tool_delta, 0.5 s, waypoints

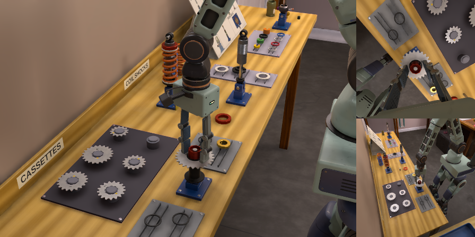R 39 688 970, 0 100 0, -74 0 68, 48. Base. Camera 806, 0 53 85, 100 0 0

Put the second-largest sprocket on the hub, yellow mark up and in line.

R507522464500500504548 B500500500
